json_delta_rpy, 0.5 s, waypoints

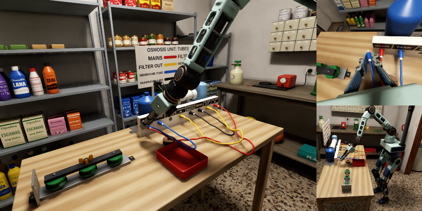R 662 71 90, 67 8 -73, 12 -99 0, 14. Camera 182 513 379, 64 -70 -30, -75 -66 -4

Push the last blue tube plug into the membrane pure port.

{"arm": {"position": {"x": -48.1, "y": -100.8, "z": 24.8}, "rotation": {"roll": 0.3, "pitch": -5.3, "yaw": -9.6}, "grip": 0.00}}
